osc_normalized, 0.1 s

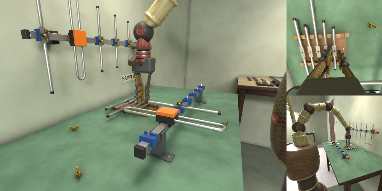R 695 62 55, 1 0 -100, -99 11 -1, 18. Base. Camera 427 669 246, 39 -88 -26, -92 -40 0

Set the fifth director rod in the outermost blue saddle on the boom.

[-0.001, -0.001, -0.026, 0.000, 0.000, 0.000, 0.73, 0.000, 0.000, 0.000]
